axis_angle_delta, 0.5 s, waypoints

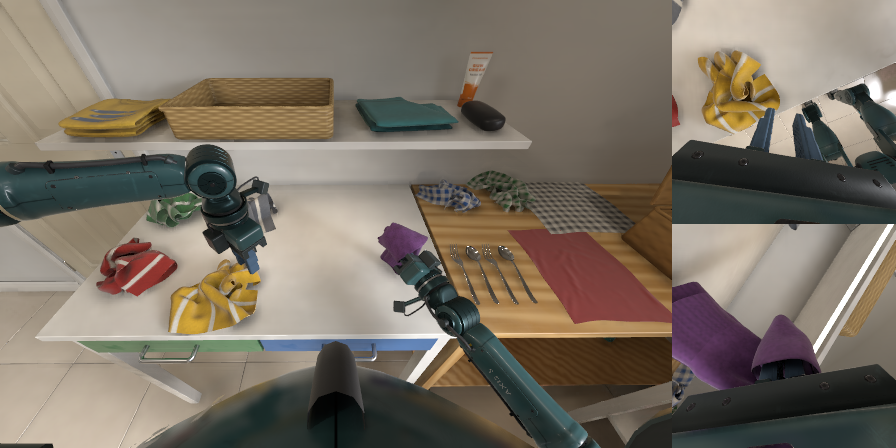R 513 -140 964, 90 44 7, -38 68 62, 5. L 412 178 1005, 0 0 -100, -63 -78 -1, 26. Base. Head 0 43. Camera 112 0 1391, 73 0 -68, 0 -100 0

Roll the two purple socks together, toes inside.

right position: 0.0 0.0 0.0; rotation: -0.90 -0.44 -0.08 32.9; gripper: 0.2
left position: 0.0 0.0 0.0
base: 0.0 0.0 0.0
head: 0.1 -0.2
